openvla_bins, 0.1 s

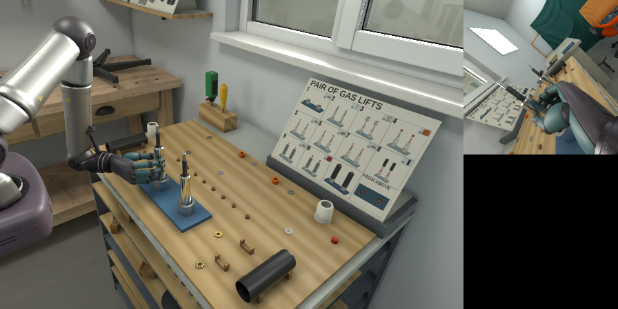R -215 15 925, 90 -18 39, 43 46 -78, 21, tips 15 30 124, 21 66 125, 4 66 125, -12 66 121, -28 63 109. Base. Camera 629, 5 -85 -52

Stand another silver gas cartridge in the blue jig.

128 130 129 128 128 128 18 128 128 128 128 128 128 128 128 128 128 128 128 128 128 128 128 128 128
